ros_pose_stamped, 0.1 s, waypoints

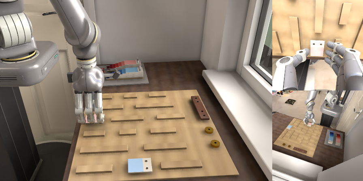R 359 -164 49, 0 -2 -100, 9 -100 2, 52, tips 0 -39 176, 30 37 178, 0 36 178, -30 37 178. Camera 549 -877 548, -5 86 -50, 100 4 -2
pose: {position: {x: 0.3589, y: -0.1642, z: 0.0489}, orientation: {x: 0.999, y: 0.046, z: -0.001, w: 0.008}}
gripper: {position: 0.0518}
thumb: {thumb_x: 0.0000, thumb_y: -0.0387, thumb_z: 0.1757}
index: {index_x: 0.0303, index_y: 0.0370, index_z: 0.1782}
middle: {middle_x: 0.0000, middle_y: 0.0364, middle_z: 0.1781}
ring: {ring_x: -0.0303, ring_y: 0.0370, ring_z: 0.1778}

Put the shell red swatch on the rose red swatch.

pose: {position: {x: 0.3589, y: -0.1642, z: 0.0329}, orientation: {x: 0.999, y: 0.046, z: -0.001, w: 0.008}}
gripper: {position: 0.0523}
thumb: {thumb_x: 0.0000, thumb_y: -0.0384, thumb_z: 0.1758}
index: {index_x: 0.0303, index_y: 0.0368, index_z: 0.1782}
middle: {middle_x: 0.0000, middle_y: 0.0361, middle_z: 0.1781}
ring: {ring_x: -0.0303, ring_y: 0.0371, ring_z: 0.1778}
